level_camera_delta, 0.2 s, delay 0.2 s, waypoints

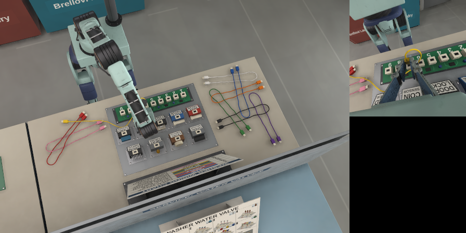R -135 1468 633, -24 70 68, 94 0 33, 15. Base. Camera 1550, 3 93 37, 100 -3 0

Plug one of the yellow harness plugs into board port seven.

R500509498499502499485 B501500500
